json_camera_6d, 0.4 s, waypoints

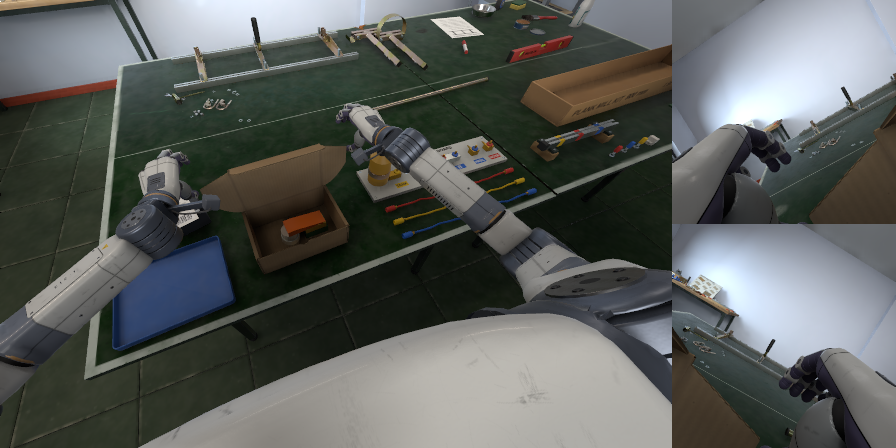R 26 -244 724, -41 1 91, -31 -94 -12, 61, tips 15 9 124, 21 85 126, 4 85 125, -12 85 121, -27 88 109. L -348 -108 629, -10 -10 99, 31 94 13, 61, tips 15 -9 124, 24 -85 126, 6 -85 125, -10 -40 66, -21 -39 59. Base. Camera 1425, 0 -57 -82
{"right": {"position": [0.026, -0.244, 0.724], "rotation": [-0.858, 0.333, -0.391, -0.310, -0.943, -0.124], "gripper": 0.061, "thumb": [0.015, 0.009, 0.124], "index": [0.021, 0.085, 0.126], "middle": [0.004, 0.085, 0.125], "ring": [-0.012, 0.085, 0.121], "little": [-0.027, 0.088, 0.109]}, "left": {"position": [-0.348, -0.108, 0.629], "rotation": [0.944, -0.322, 0.067, 0.312, 0.942, 0.125], "gripper": 0.061, "thumb": [0.015, -0.009, 0.124], "index": [0.024, -0.085, 0.126], "middle": [0.006, -0.085, 0.125], "ring": [-0.010, -0.040, 0.066], "little": [-0.021, -0.039, 0.059]}, "base": [0.000, 0.000, 0.000]}

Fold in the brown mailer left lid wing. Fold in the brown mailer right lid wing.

{"right": {"position": [0.011, -0.236, 0.718], "rotation": [-0.845, 0.345, -0.409, -0.329, -0.938, -0.112], "gripper": 0.062, "thumb": [0.015, 0.010, 0.124], "index": [0.021, 0.085, 0.126], "middle": [0.004, 0.084, 0.125], "ring": [-0.012, 0.085, 0.121], "little": [-0.027, 0.088, 0.109]}, "left": {"position": [-0.331, -0.110, 0.631], "rotation": [0.944, -0.325, 0.052, 0.318, 0.942, 0.111], "gripper": 0.061, "thumb": [0.015, -0.009, 0.124], "index": [0.024, -0.084, 0.125], "middle": [0.006, -0.085, 0.125], "ring": [-0.010, -0.040, 0.066], "little": [-0.021, -0.039, 0.059]}, "base": [0.000, 0.000, 0.000]}
